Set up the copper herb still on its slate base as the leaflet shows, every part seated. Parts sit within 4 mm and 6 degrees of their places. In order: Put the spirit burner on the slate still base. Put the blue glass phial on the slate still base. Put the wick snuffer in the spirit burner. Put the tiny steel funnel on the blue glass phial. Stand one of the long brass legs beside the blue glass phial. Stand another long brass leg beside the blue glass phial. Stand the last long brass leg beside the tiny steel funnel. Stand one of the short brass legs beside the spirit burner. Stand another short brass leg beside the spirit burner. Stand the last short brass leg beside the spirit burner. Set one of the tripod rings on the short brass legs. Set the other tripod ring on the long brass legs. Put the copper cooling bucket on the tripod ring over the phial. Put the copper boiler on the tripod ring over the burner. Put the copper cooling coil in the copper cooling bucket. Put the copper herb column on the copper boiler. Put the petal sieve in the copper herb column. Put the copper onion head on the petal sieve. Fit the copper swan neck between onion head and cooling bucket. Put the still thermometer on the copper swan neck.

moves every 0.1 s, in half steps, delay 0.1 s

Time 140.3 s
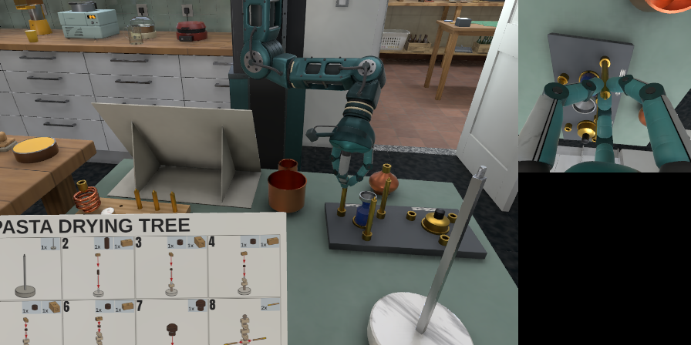C531 R551608416500600501548500588005t500490651i510506651m491505651e502547463

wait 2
Rt500517490i477487484m523488484
Rt500506497i492495496m508496496
Rt500499500i501500500m499500500
Rt500499500
Rt500499500i501501500m499501500
Rt500498499i501501499m499501499
Rt500495500i504502500m496503500
Rt500494500i505503500m494503500
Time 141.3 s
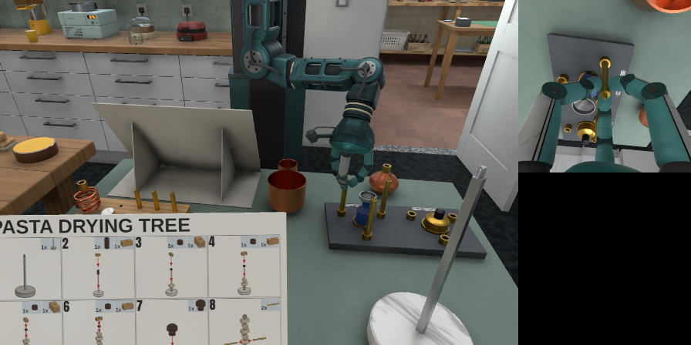C531 R551608416500600501548500588013t500485651i513508651m488507651e502547463

Rt500495501i504502501
hold
hold
hold
hold
R500492500
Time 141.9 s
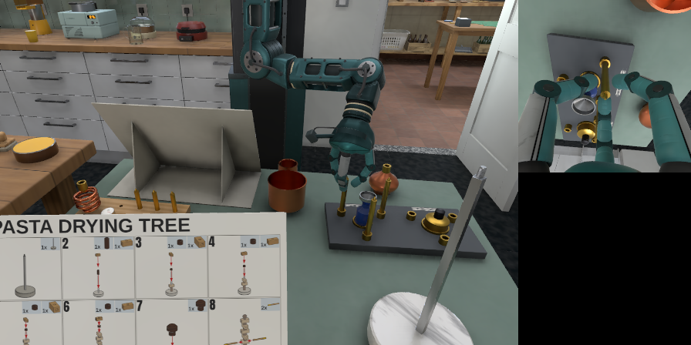C531 R551608416500600501548500588023t500481652i517510652m483510652e502547463

R498480500
R493468491500502500500
R482464478500504500500t500497500i502501500m498501500
R464474457502510500500
R445488439502516500500i502501500
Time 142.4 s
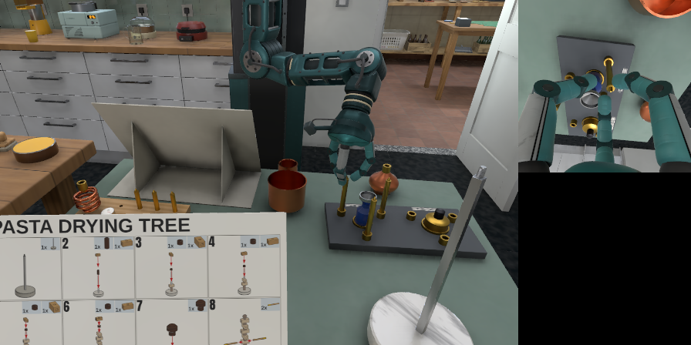C531 R547602412500600501551499586026t500479652i518510652m482511652e502547464

R428498427500520500500
R416504426498522502500
R408506429498522502500
R403508437498522502500
R397506444498524502500
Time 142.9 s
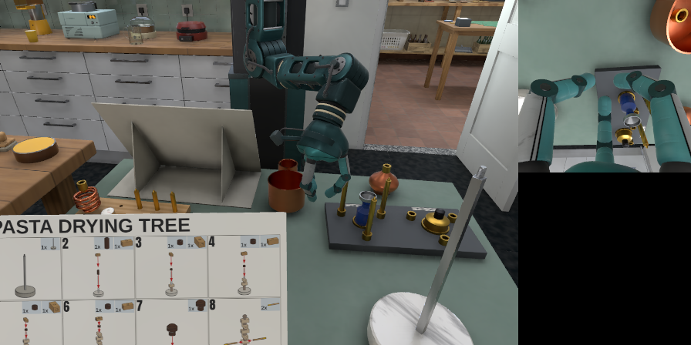C531 R526602394501600502566498575028t500478652i519511652m481511652e504547464

R394506454498524502500
R389506464498522502500
R386508471498522502500
R383508481498524502500
R384508491500524502500
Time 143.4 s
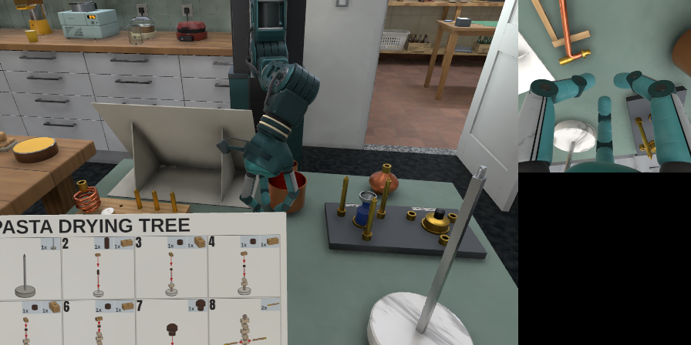C531 R498604386501600501580498560028t500478652i519511652m481511652e505547462

R383506501500522502500
R385506507500522502500
R384506517500522504500
R387506526500522504500
R388506536500524502500
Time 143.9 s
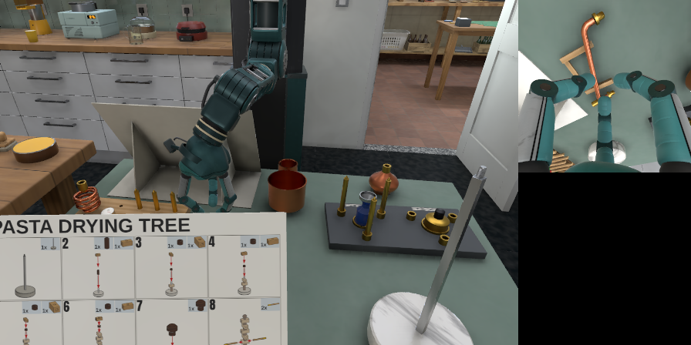C531 R469606389501600501590499544028t500478652i519511652m481511652e505547459

R392506542498524502500
R395506551500522502500
R400506559500522502500
R404506565500524502500
R409506572500524502500
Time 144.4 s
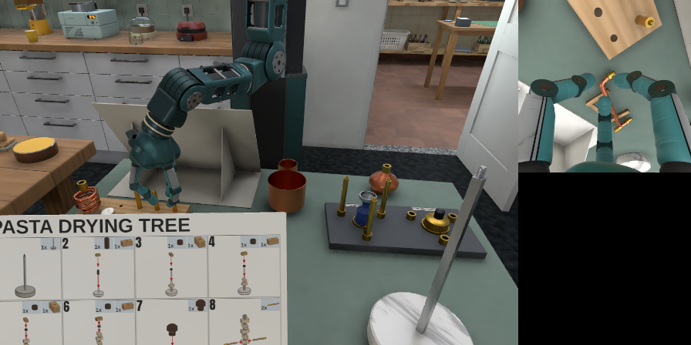C531 R440607404501600500597499522028t500478652i519511652m481511652e502547457

R414506579502522502500
R420506583502522502500
R429510578502520502500
R442512567502518502500
R462514547502512502500
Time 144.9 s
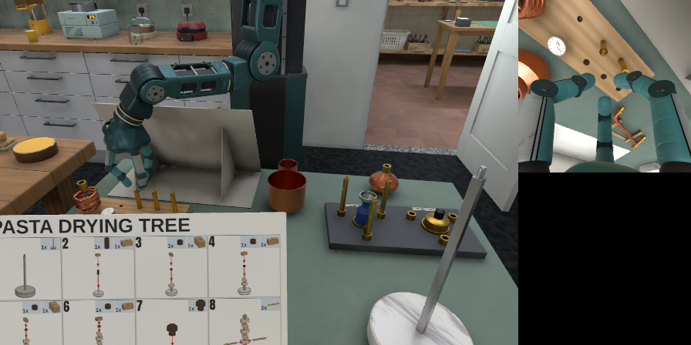C531 R422610423501600500600499505028t500478652i519511652m481511652e497547456

R482514524500506502500
R493508509
hold
R500500500
hold
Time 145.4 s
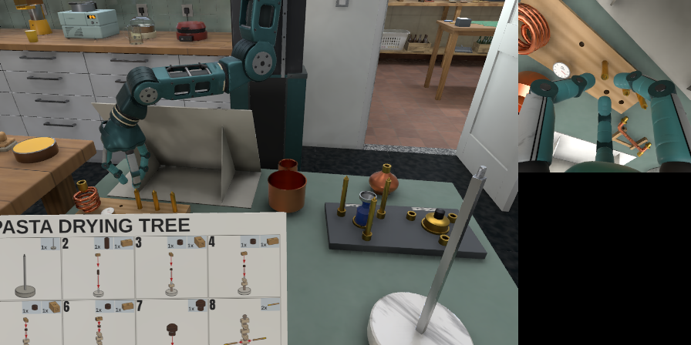C531 R421611425500600500600500504028t500478652i519511652m481511652e497546456

R500502498
R500512498
R500526498
R500538498500502500500
R502544498t500502500i498499500m501499500
R502538498t500503499i496498498m503498499
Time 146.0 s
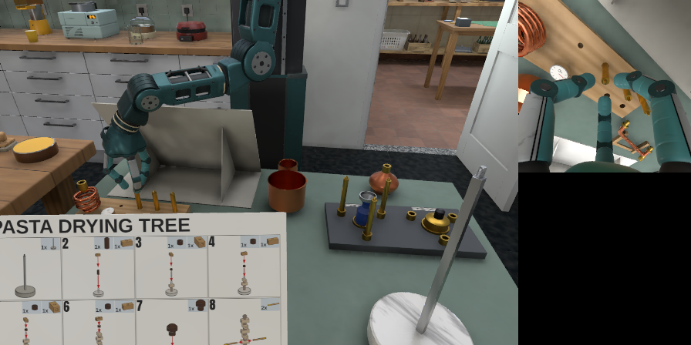C531 R421617424500600500600500503028t500478652i519511652m481511652e495546455

R502530500t500511496i486492493m513492494
R500516500t500501500i498499500m501499500
Rt500508497i490494495m510494495
Rt500495503i507504504m494503504
Rt500498502i503502503m497502503
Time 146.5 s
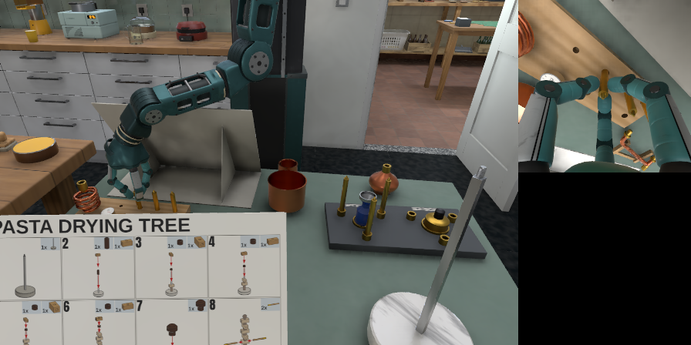C531 R421622424500600500600500503010t500485650i510506649m489507649e494546455

Rt500500501i500500501m500500501
Rt500514493i483490490m516491490
Rt500501501i500500501m501500501
Rt500498501i504502502m497502502
Rt500507497i492495496m508495496
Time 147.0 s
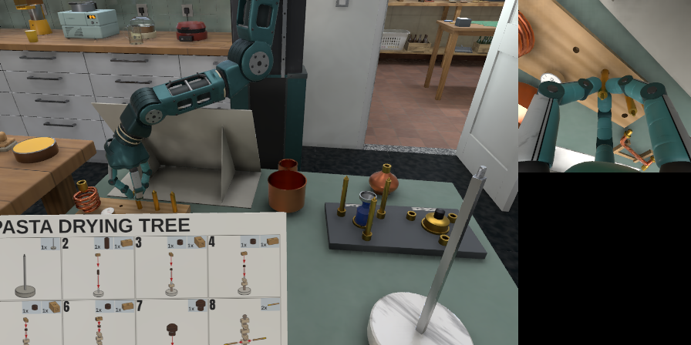C531 R421622424500600500600500503012t500485652i511507651m488507651e495546455

Rt500519489i477487484m523487484
Rt500524485i471483477m529483477
Rt500522487i474485479m527485479
hold
hold
R500492500
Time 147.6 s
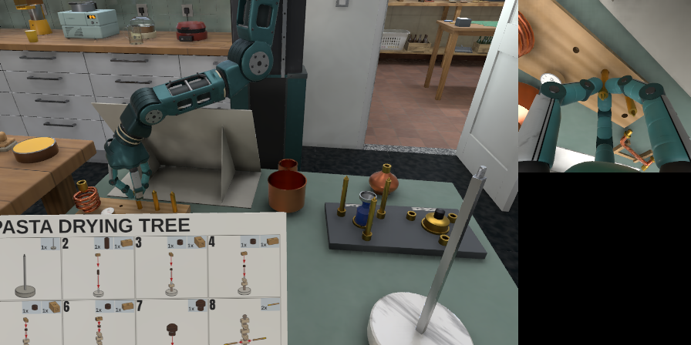C531 R421622424500600500600500503005t500488650i509505650m490506650e495546455

R500482500
R500464500500498500500
R500446498502494500500
R503424494500488500500
R503406488500482500500
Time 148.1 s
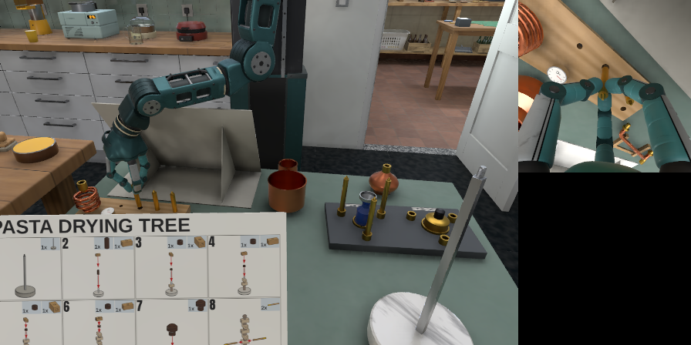C531 R421614424500600501600500506005t500488650i509505650m490506650e497547456

R506396480500478498500
R509392471500476498500
R514396459500476498500
R519402448500476500500
R526410436500476500500
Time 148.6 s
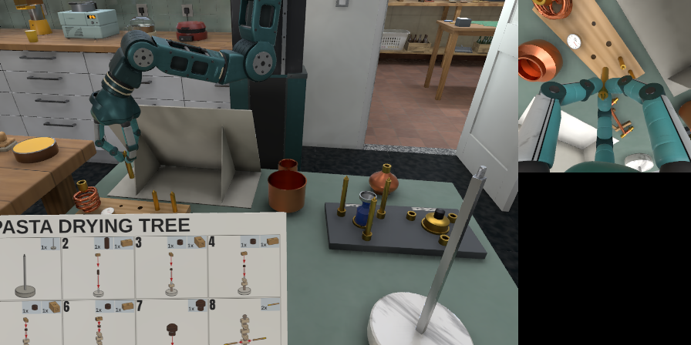C531 R424585416499600500596501527005t500488650i509505650m490506650e495546454

R533418429500476498500
R541428421500474498500
R548436416500474498500
R556446415500476498500
R562456415500476498500
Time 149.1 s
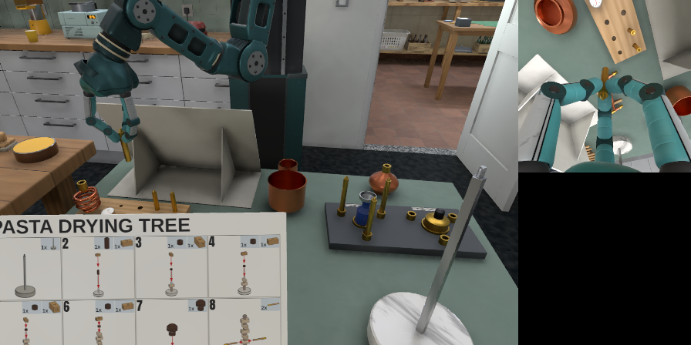C531 R433568398500600501589500546005t500488650i509505650m490506650e490544444

R568464416500476500500
R574470416500476500500
R582476421498476498500
R585482427498474498500
R591486432498474498500
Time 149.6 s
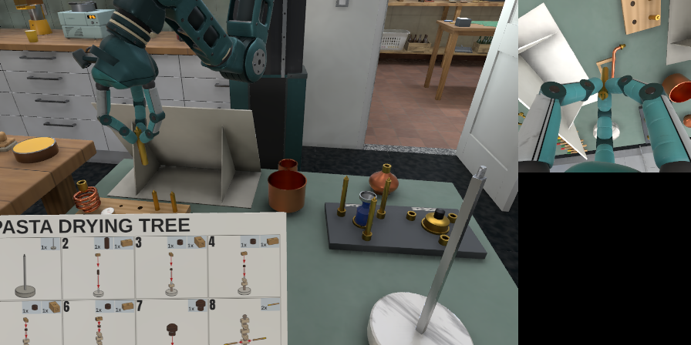C531 R454560375499600500576500566005t500488650i509505650m490506650e492542434

R594490436500476500500
R598492441500476500500
R601494445500476498500
R605496451498476498500
R606496458498476498500
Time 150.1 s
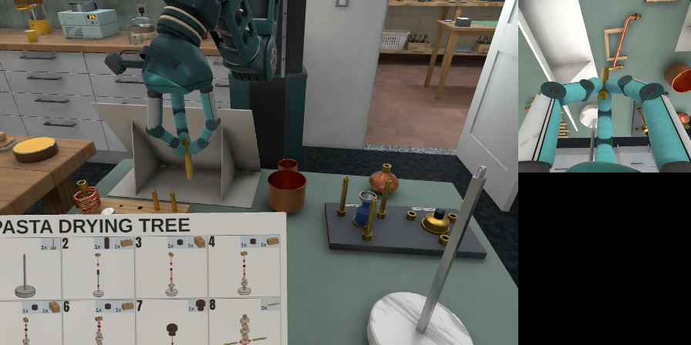C531 R477558362499600501561500579005t500488650i509505650m490506650e499540426

R608500466500474500500
R609498470500474500500
R612500478500476498500
R614500484498476498500
R615500493500476498500
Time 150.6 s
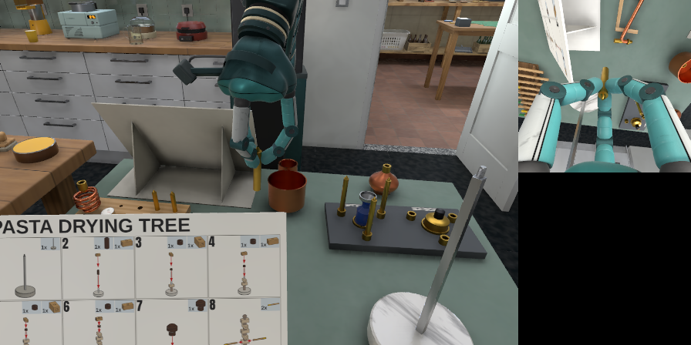C531 R508558353499600501541500591005t500488650i509505650m490506650e510538423

R615500498500476498500
R614502504500476498500
R614504510498474500500
R613504516498474500500
R613506520500476498500
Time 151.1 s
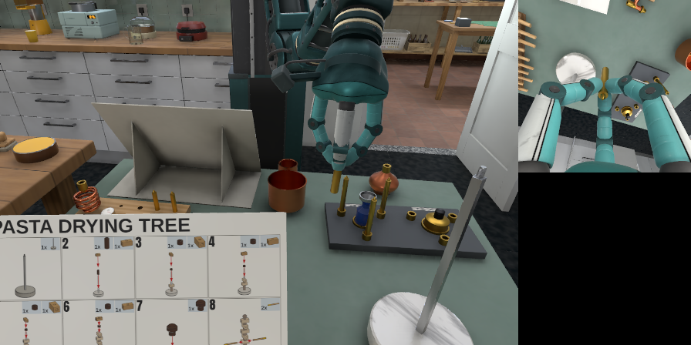C531 R537559355499600500519500598005t500488650i509505650m490506650e520537424

R610510526500476498500
R608514532500476498500
R605520538500476498500
R605524542500476498500i475485480m525484480
R600528547500474500500m525484480
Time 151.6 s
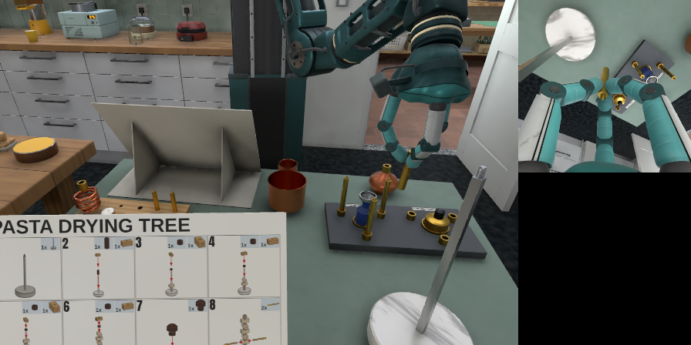C531 R565563363499600500498500600005t500488650i509505650m490506650e530536427

R596532551500474500500m525484480
R591540555500476498500m525484480
R585548556500476498500m525484480
R577558557500476498500m525484480
R571564555500476498500m525484480
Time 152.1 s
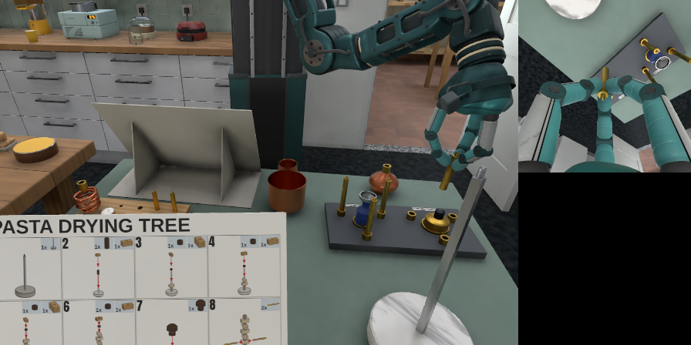C531 R586573375499600500478500598005t500488650i509505650m490506650e536537435

R564576552500476498500m525484480
R554584547500476500500m525484480
R543596540500476500500m525484480
R531600531500476498500m525484480
R520600522500478498500m525484480
